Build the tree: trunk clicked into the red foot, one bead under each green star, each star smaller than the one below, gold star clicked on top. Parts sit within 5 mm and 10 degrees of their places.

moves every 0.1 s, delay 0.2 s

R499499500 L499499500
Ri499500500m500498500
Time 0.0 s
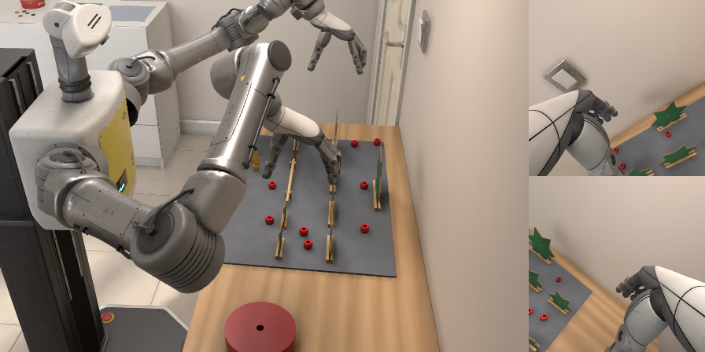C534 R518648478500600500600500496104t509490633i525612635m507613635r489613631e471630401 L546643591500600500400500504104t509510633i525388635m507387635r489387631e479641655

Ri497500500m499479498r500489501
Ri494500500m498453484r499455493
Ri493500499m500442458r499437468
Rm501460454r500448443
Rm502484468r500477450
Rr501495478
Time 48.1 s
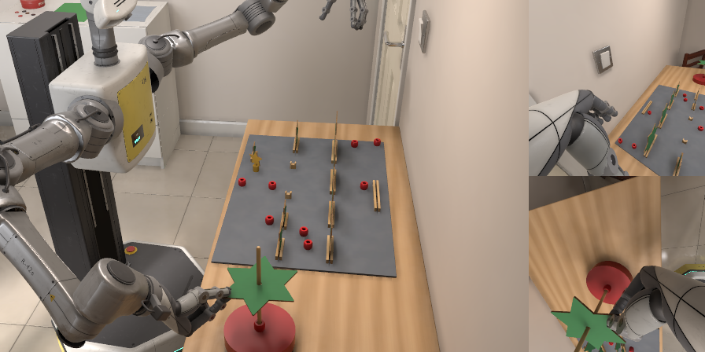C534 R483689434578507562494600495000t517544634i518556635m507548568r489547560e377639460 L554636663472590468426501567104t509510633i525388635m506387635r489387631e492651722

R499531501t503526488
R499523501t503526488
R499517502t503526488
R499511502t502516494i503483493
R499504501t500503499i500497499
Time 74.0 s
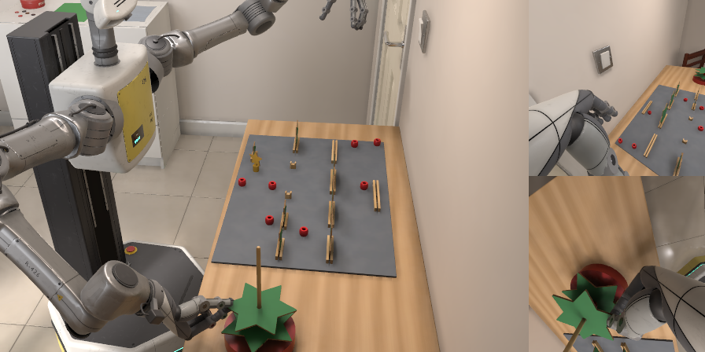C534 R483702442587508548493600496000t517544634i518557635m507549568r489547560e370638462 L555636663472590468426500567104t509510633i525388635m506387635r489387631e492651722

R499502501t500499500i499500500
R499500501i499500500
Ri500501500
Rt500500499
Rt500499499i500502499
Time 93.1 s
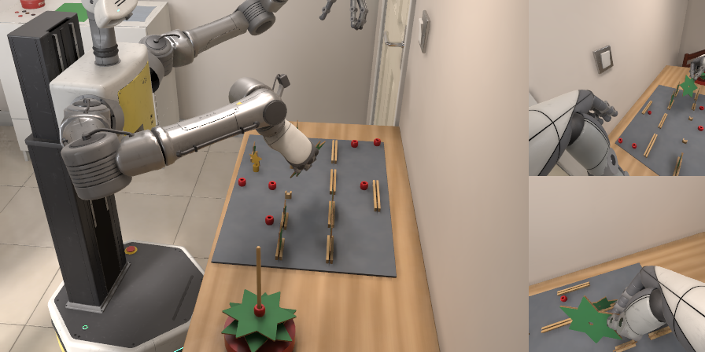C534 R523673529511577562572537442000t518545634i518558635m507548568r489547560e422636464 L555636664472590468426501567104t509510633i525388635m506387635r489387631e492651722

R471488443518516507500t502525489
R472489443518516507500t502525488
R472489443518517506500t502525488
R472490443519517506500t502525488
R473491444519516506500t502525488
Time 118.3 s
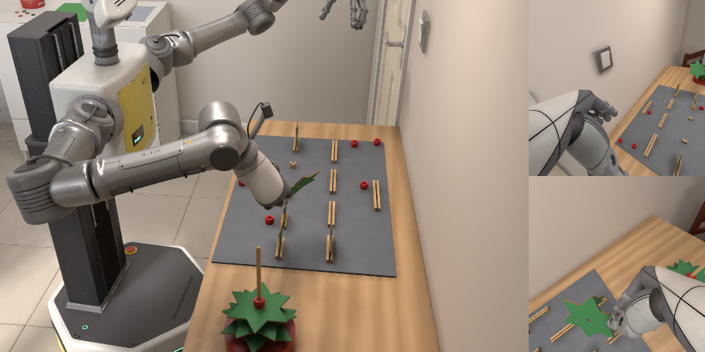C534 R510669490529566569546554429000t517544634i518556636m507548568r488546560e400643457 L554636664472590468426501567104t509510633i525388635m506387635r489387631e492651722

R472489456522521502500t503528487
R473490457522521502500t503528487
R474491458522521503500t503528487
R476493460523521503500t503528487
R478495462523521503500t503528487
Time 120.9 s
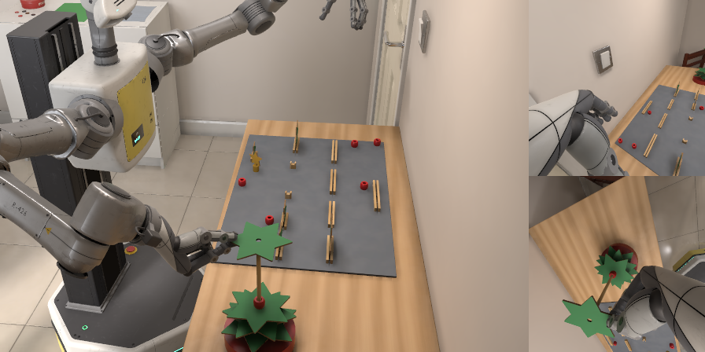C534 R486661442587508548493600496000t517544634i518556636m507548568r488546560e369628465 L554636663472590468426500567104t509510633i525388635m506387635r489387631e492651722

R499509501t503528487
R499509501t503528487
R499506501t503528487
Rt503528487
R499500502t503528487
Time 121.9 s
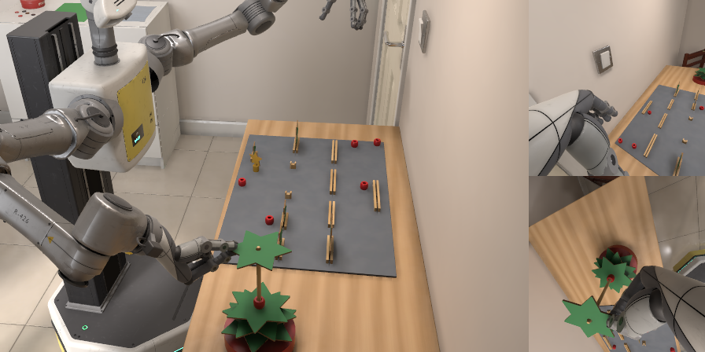C534 R486666442587508548493600496000t517544634i518556636m507548568r488546560e368628465 L554636663472590468426500567104t509510633i525388635m506387635r489387631e492651722

R499536500t503528487
R499539501t503528487
R499537501t503528487
R499530501t503528487
R498522501t503528487
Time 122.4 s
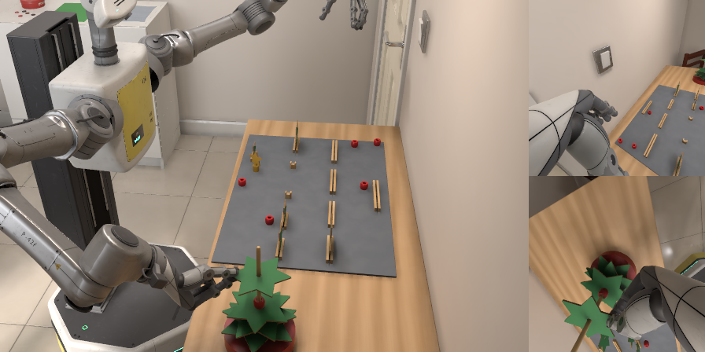C534 R486683442587508548493600496000t517544634i518556636m507548568r488546560e370631464 L555636663472590468426500567104t509510633i525388635m506387635r489387631e492651722

R498515501t503528487
R499511501t503528487
R499508502t502518493i503482492
R499504502t500503499i500497499
Rt500499500i500501500
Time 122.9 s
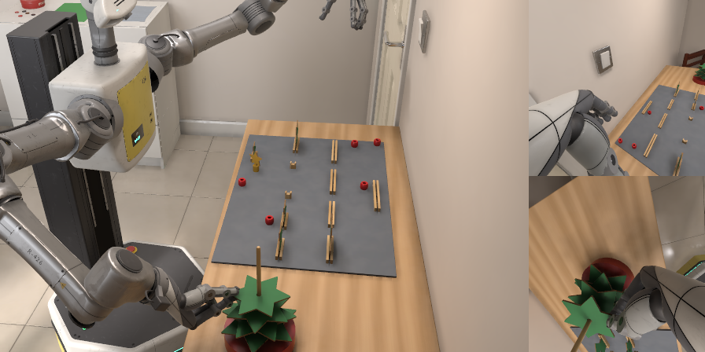C534 R486694441587508548493600496000t517544634i518556636m507548568r488546560e372633462 L554636663472590468426501567104t509510633i525388635m506387635r489387631e492651722

hold
Rt500499500
Ri500500499
Rt499497499i499504499
Rt499493499i498509499m500500502r500498504
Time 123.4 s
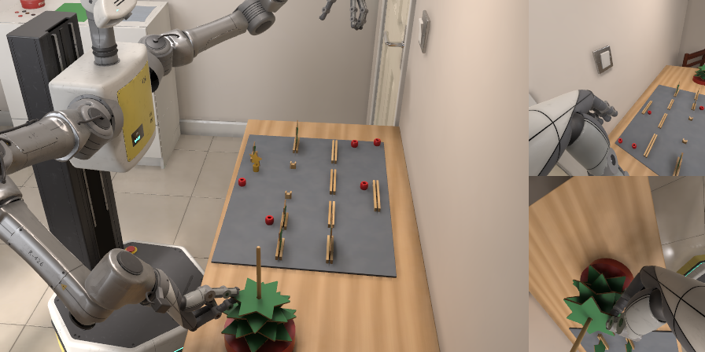C534 R486695442587508548493600496000t517541635i518558636m507548568r488546560e372634462 L554636663472590468426500567104t509510633i525388635m506387635r489387631e492651722

Ri499508500m500499508r501497507
Rt499497500i499504500m500499505r501497507
Rt500499500i500502500m500499508r500499506
R494499500t499496500i499504500m500500506r500500504
R486498498t499493500i500507500r500501503
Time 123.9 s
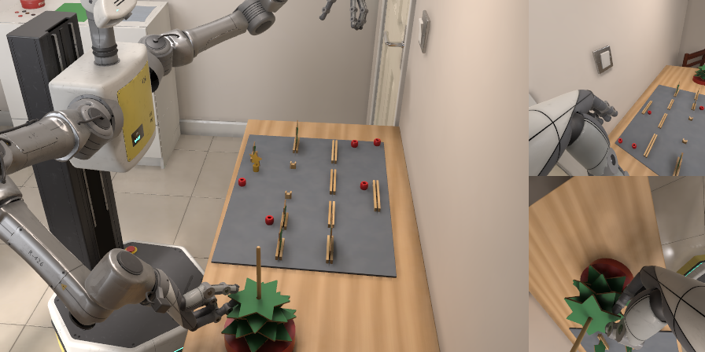C534 R486695442587508548493600496006t516535634i517567635m507547574r489543566e372634462 L554636663472590468426500567104t509510633i525388635m506387635r489387631e492651722

R481496502496495498500t499493500
R481493510490488496500i500504500r500500501
R486494520485481495500
R492496529482477494500
R497497538482476493500
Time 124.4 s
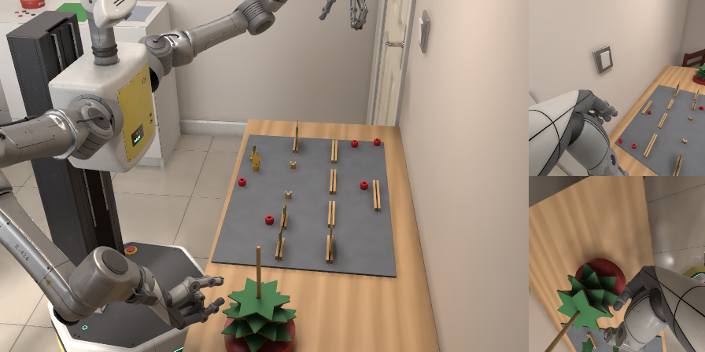C534 R479693443583509555496599489017t515528634i517573635m507547580r489544571e369630464 L554636663472590468426501567104t509510633i525388635m506387635r489387631e492651722

R500497543483475492500
R502498548483474492500m500500501
R504500551484473492500
R506500554485473491500
R508500556487473490500
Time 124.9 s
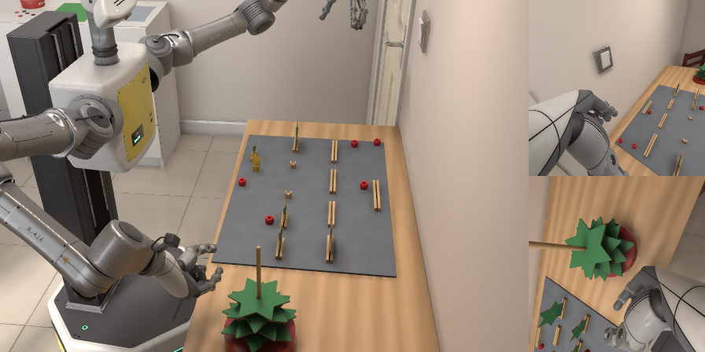C534 R476693467550524583525588459018t515527634i517574635m507547580r489543571e366628466 L554636664472590468426500567104t509510633i525388635m506387635r489387631e492651722

R509501557488474490500
R509501557488474490500
R510501558488475489500
R510502558489475488500
R511503559489475487500
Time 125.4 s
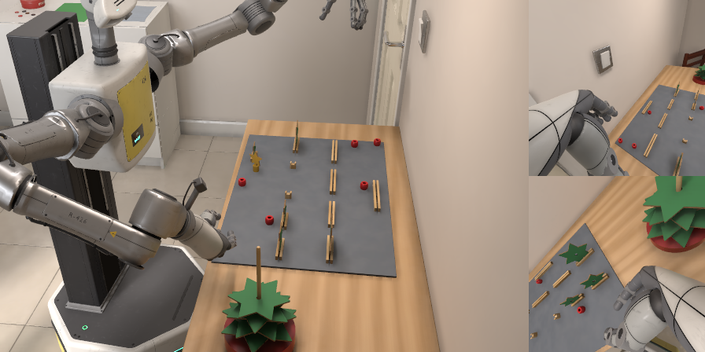C534 R478695495516538591557571460018t515527634i517574635m507547581r489543571e371632463 L555636664472591468426500567104t509510633i525388635m506387635r489387631e492651722

R511503559490475487500
R511503559490475486500
R511504558490476485500e546522492
R511504557490476484500
R510505557490476483500
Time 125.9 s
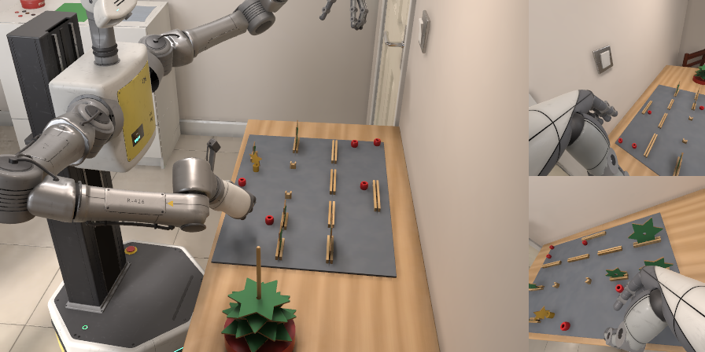C534 R483698530484558580589544486018t515527634i517574635m507547581r489543571e388643457 L555636664472591468426500567104t509510633i525388635m506387635r489387631e492651722

R508508555490477482500
R507509551489477481500
R505510544490480482500e547509510
R502512537491483483500e538508509
R499513526494488487500e527508508
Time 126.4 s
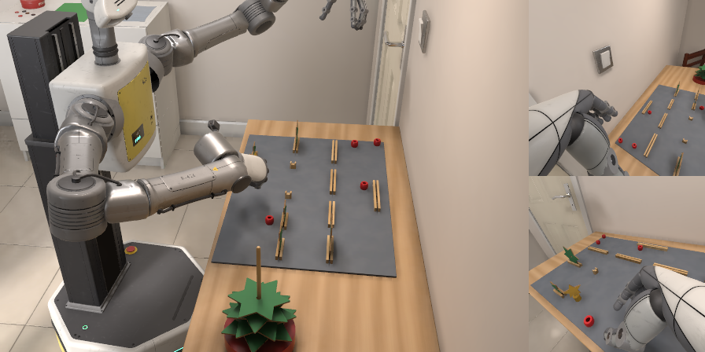C534 R488703558476579557596513523018t515527634i517574635m507547581r489543571e416653458 L555636664472590468426500567104t509510633i525388635m506387635r489387631e492651722

R497512516497493492500
R496509508498497496500
hold
hold
hold
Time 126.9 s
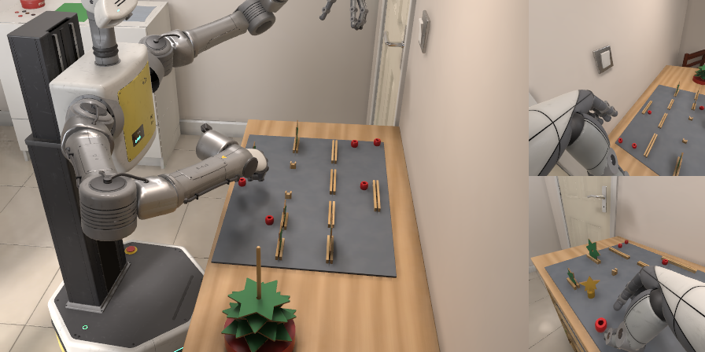C534 R488710568482587546593500538018t515527634i517574635m507547581r489543571e428656462 L555636664472590468426501567104t509510633i525388635m506387635r489387631e492651722

hold
hold
R499500498
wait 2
R499500501
R497505505
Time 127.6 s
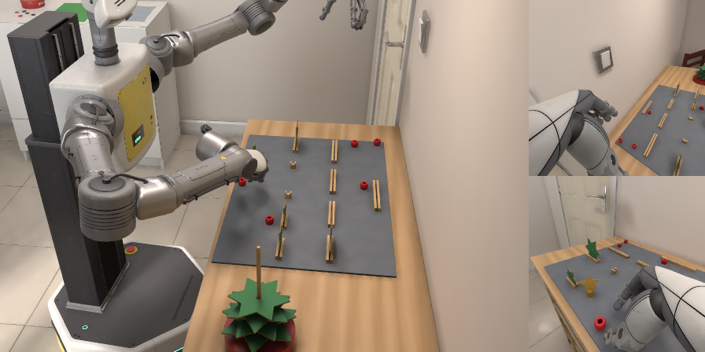C534 R488710568482587546593500537018t515527634i517574635m507547581r489543571e428656461 L555636664472590468426501567104t509510633i525388635m506387635r489387631e492651722

R496510509
R495513511
R495512511
R496509508
R497505505t500501500i499499500
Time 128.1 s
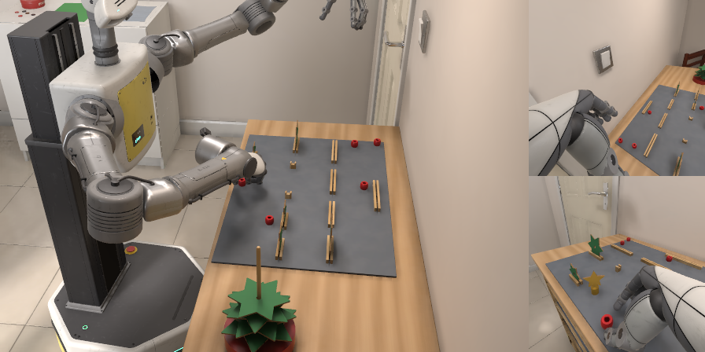C534 R487714571482587547593500537018t515527634i517574635m507547581r489543571e431658462 L555636664472590468426501567104t509510633i525388635m506387635r489387631e492651722

R498502502t501504500i500496500
R498500501t501507500i500492500
Rt502510500i501490500
Rt500501500i500498500m500500499
Rt500505499i501495498m500500497r500500498
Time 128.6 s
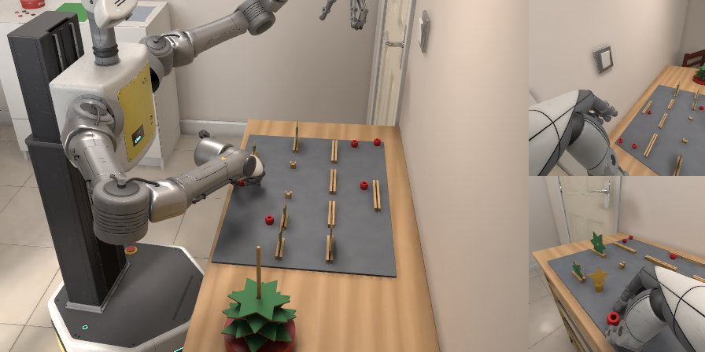C534 R485717573482587546593500537012t515531634i517571635m507547581r489543571e433660463 L555636664472590468426501567104t509510633i525388635m506387635r489387631e492651722

R499500500t500506498i501493497m500500496r500500497
Rt501509498i501492498r500500497
Rt501509498m500500497r500500497
R499498500t501508498m500500497r500500497
R499492498500500501500t501507498m500500497r500500497
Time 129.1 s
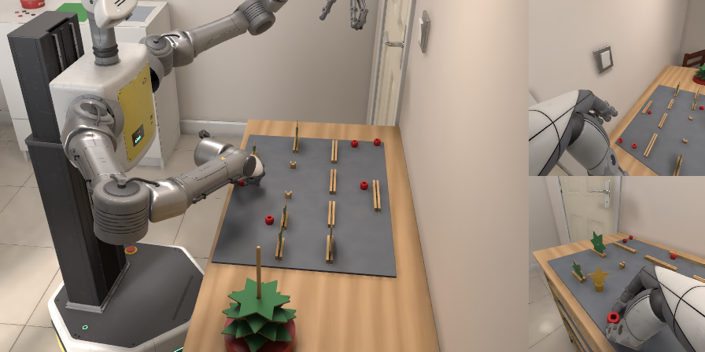C534 R485717573482587546593500537007t516534634i517567635m507547577r489543568e433660463 L555636664472590468426501567104t509510633i525388635m506387635r489387631e492651722

R500484494500501501500t501507498m500500497r500501497
R503477483500505504500
R505473471500509507500t501507498m500500497r500501497
R506470459499512509500
R506469451498513509500t501507498m500500497r500501498
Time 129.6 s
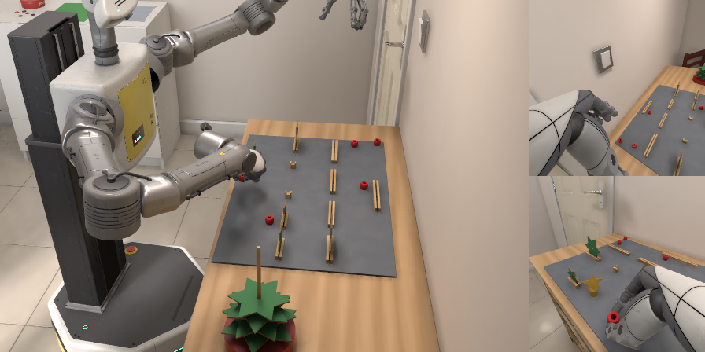C534 R487710568480586547594504532007t516534634i517567635m507548572r489544564e430656462 L555636664472590468426501567104t509510633i525388635m506387635r489387631e492651722

R506469447498514508500e465478495
R506470446498514507500t501507498m500501498r500501499e467480497
R505471446497513506500e469483498
R505472445496513504500
R505472445496514503500
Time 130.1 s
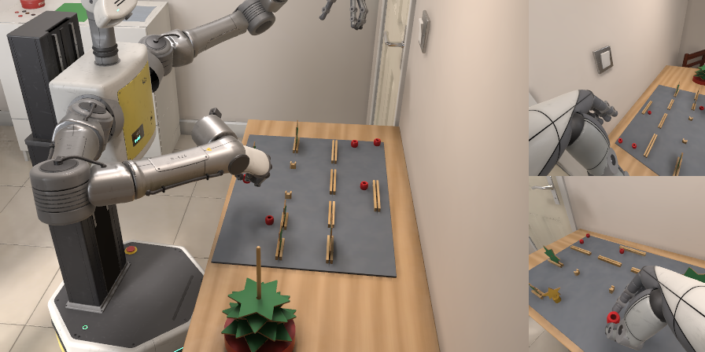C534 R490695544480585549598518510008t516534634i517567635m507548569r489546561e411645458 L554636664472590468426501567104t509510633i525388635m506387635r489387631e492651722

R504472444497514502500
R503473444496513501500
R503475444496513501500
R503475444496514500500
R503476444496514499500
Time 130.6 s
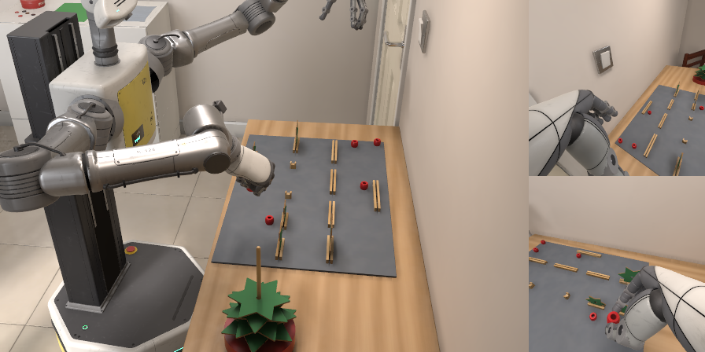C534 R494680514488586549596522484008t516534634i517567635m507549568r489546561e396638458 L554636664472590468426501567104t509510633i525388635m506387635r489387631e492651722

R502476443496514498500
R501477443496515497500
R500478443496516495500
R500479442496516494500
R500480442497516494500
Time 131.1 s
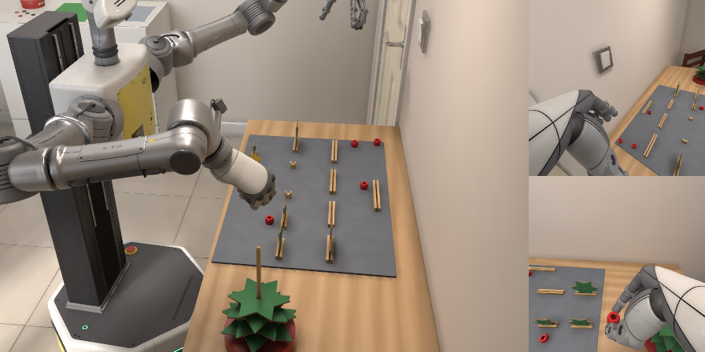C534 R497666480505589545588517456008t516534634i517567635m507549568r489546561e388635459 L555636664472590468426501567104t509510633i525388635m506387635r489387631e492651722

R499481443497517493500
R498484447498517492500
R498488453498515491500
R498493463498512493500
R498498473499509495500
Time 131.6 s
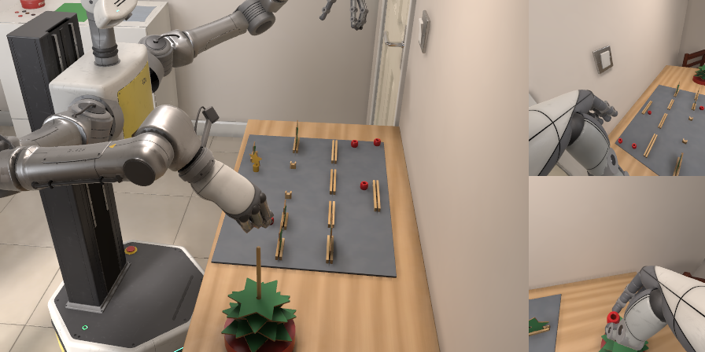C534 R498656450528588538573506432008t516534634i517567635m507549568r489546561e382634460 L554636664472590468426501567104t509510633i525388635m506387635r489387631e492651722

R499504485499505497500
R500508494
R499506499
hold
hold
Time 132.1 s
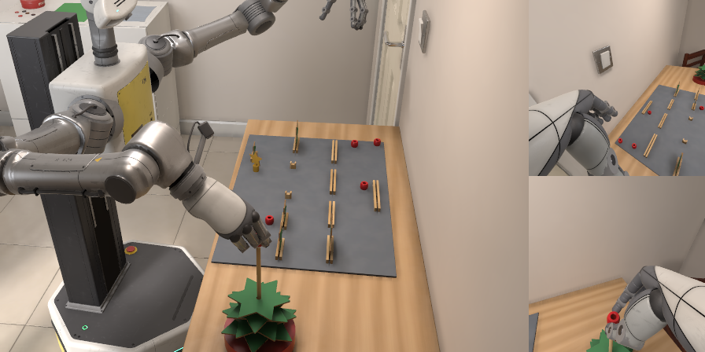C534 R498657440538586533565500424008t516534634i517567635m507549568r489546561e379634461 L555636663472590468426500567104t509510633i525388635m506387635r489387631e492651722

hold
hold
R500499501
R500499502
hold
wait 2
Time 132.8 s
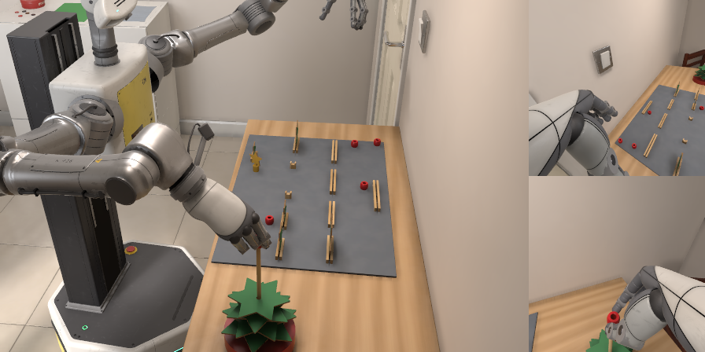C534 R498657440538587533565500424008t516534634i517567635m507549568r489546561e379634461 L554636663472590468426500567104t509510633i525388635m506387635r489387631e492651722

R499499502
R498499503
R498500503
R499501502
R499504501
R499507500
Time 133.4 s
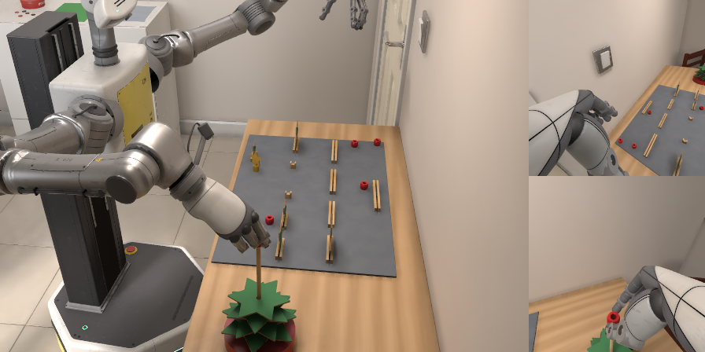C534 R498658441538587533565500424008t516534634i517567635m507549568r489546561e379634461 L554636664472590468426501567104t509510633i525388635m506387635r489387631e492651722

R499507500
R499508501
R499514501
R499522501
R499531501
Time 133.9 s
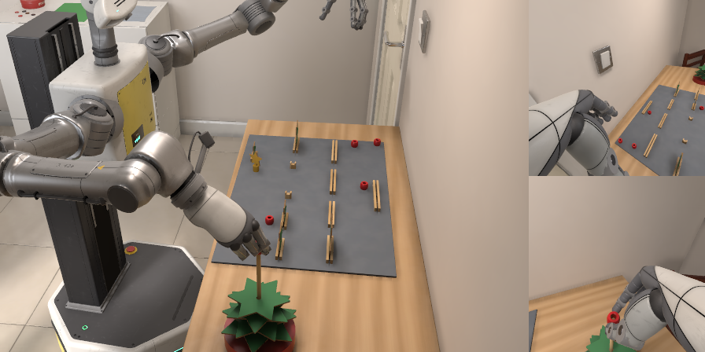C534 R498662440538587533565500424008t516534634i517567635m507549568r489546561e378634461 L554636664472590468426500567104t509510633i525388635m506387635r489387631e492651722

R499537501
R499538501
R499534501
R499526501
R499518501
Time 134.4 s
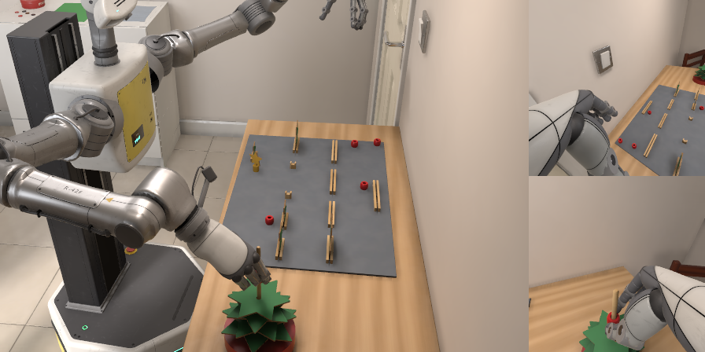C534 R498681440538587533565500424008t516534634i517567635m507549568r489546561e377634461 L555636663472590468426500567104t509510633i525388635m506387635r489387631e492651722

R498514501
R499510501t500506499i500495499
R499505501t500502500i500498500
R499501501t500499500i501500500
Ri500500499
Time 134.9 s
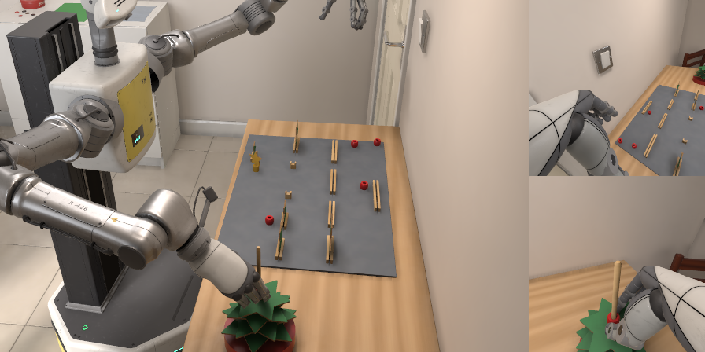C534 R498690440538587533565500424008t516534634i516568635m507549568r489546561e377636461 L554636663472590468426501567104t509510633i525388635m506387635r489387631e492651722

R499499501t500499500i500501500
Rt500499500
Rt500497500i500503500
hold
Rm500501503r500499504
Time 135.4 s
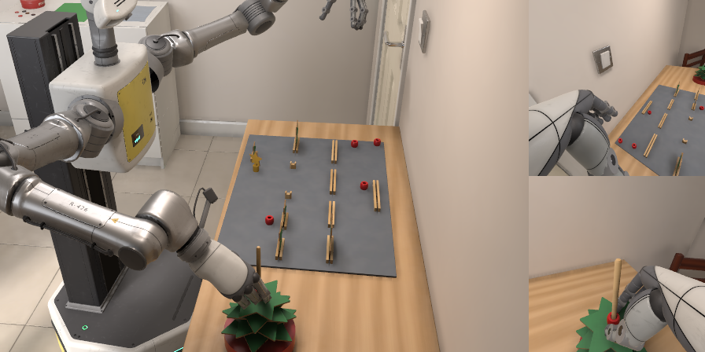C534 R498690441538587533565500424011t515532634i517569636m507549568r489546561e377636460 L554636664472590468426500567104t509510633i525388635m506387635r489387631e492651722

R498498500i500501500m500499506r500499506
R494493497m499500506r500499506
R489488495t500501500i499499500m499498509r500498507
R482483499496500499500t501504500i500496500
R477482506492500499500i500495500
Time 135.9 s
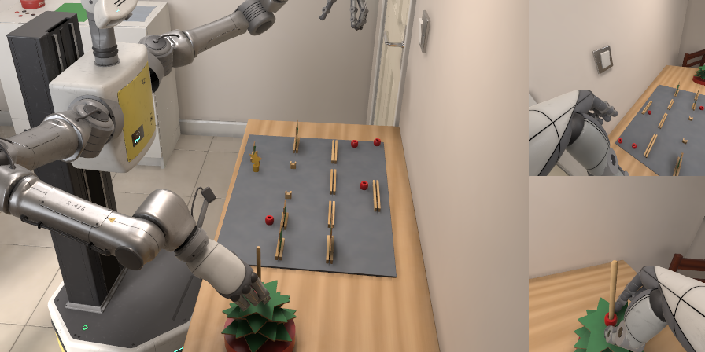C534 R497689439538587533565500424014t515529634i517572635m507548574r489545567e377635461 L555636663472590468426500567104t509510633i525388635m506387635r489387631e492651722

R479485520490499499500r500500501
R485490532489497499500t500502500i500497499
R496495541488495501500t500506499i501493498m500500497r500501497
R507498546489493502500t500501500i500499500m500501500r500501500
R520501550490490504500t500501500i500499500
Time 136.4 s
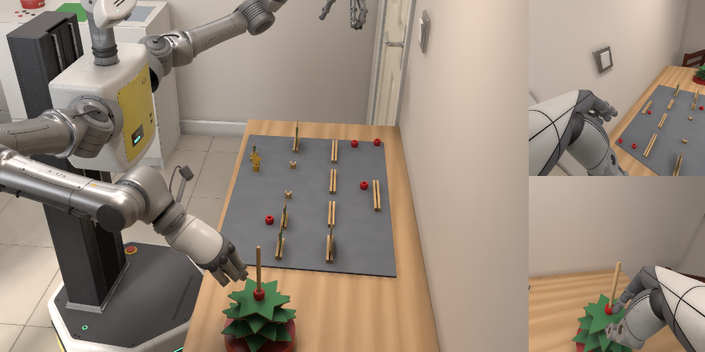C534 R487682448539590519567486427006t516534634i517566635m507547580r489543571e366628466 L554636664472590468426501567104t509510633i525388635m506387635r489387631e492651722

R531503553491488505500t500504499i500496499m500500499r500500499
R539505551492487505500t500499500i500501500m500500501r500499501
R544506547494487505500i499503501
R547506543495486506500t499496501e567531485
R550506540496484506500t500498501
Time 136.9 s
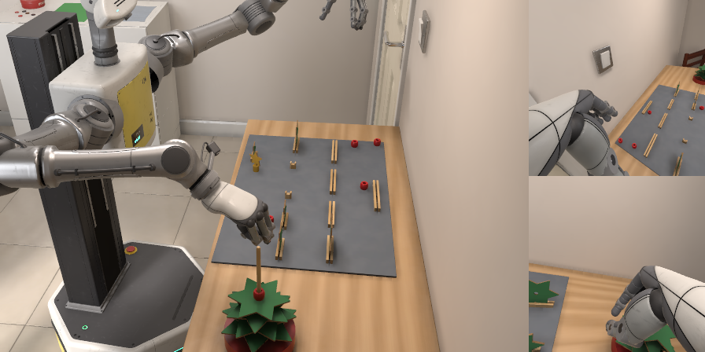C534 R502684474530595510581480445002t516537633i517563634m507547579r489543571e379634461 L555636664472591468426500567104t509510633i525388635m506387635r489387631e492651722

R552507536497483506500
R551508532498483506500
R545507526499484505500
R536506519500486503500
R524506512500490502500
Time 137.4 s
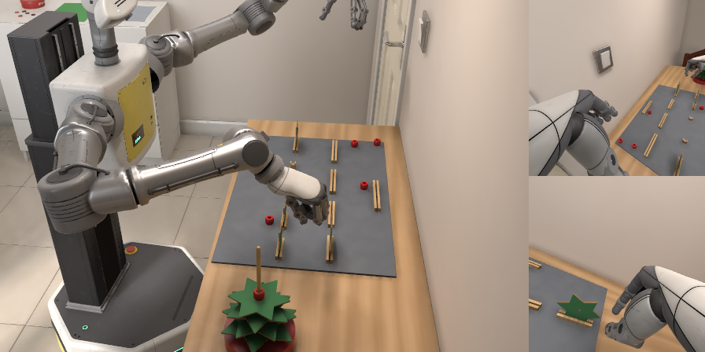C534 R528689494515598511596489473006t516534634i517566635m507547580r489543572e414649458 L555636664472591468426500567104t509510633i525388635m506387635r489387631e492651722

R513505506500493501500
R505502502
hold
hold
hold
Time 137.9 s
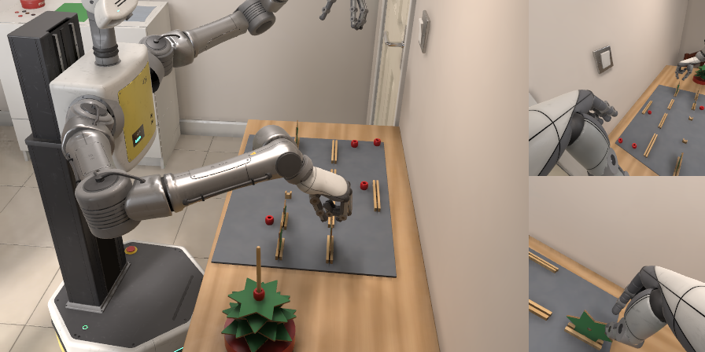C534 R538691499509599512599492487006t516534634i517566635m507547580r489543572e429655462 L555636664472590468426501567104t509510633i525388635m506387635r489387631e492651722

R499500500
hold
R499500499
hold
hold
hold
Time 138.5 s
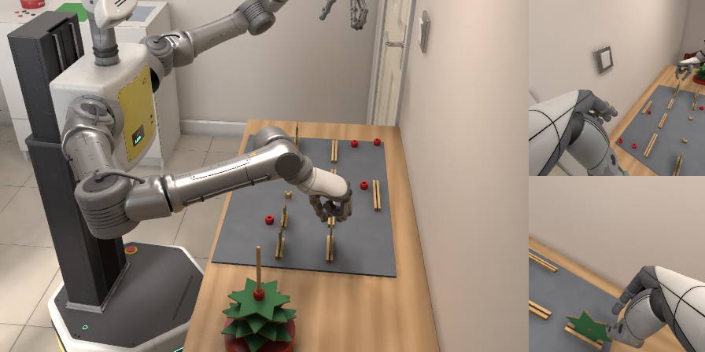C534 R538692499510599512599492487006t516534634i517566635m507547580r489543572e429655462 L555636664472590468426501567104t509510633i525388635m506387635r489387631e492651722

R499506501
R499513501
R500516502
R500515502t500502500i500499500
R499511501t501505500i501495500
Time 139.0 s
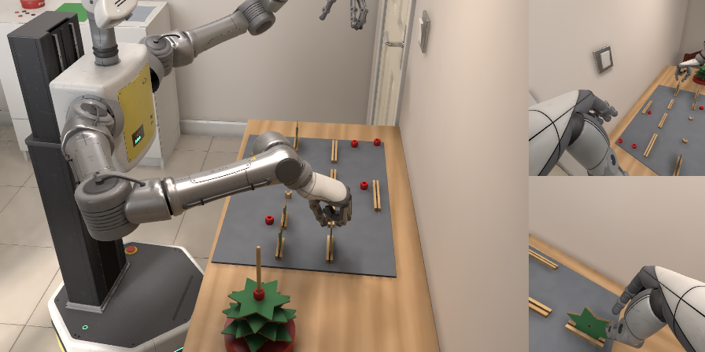C534 R538695499510599512599492487006t516534634i517566635m507547580r489543572e428656462 L555636664472590468426501567104t509510633i525388635m506387635r489387631e492651722

R499505500t501505500
R499502500t501505500i501495500
Rt501504500i500495500
Rt501504500i500495500
Rt501504500i501495500
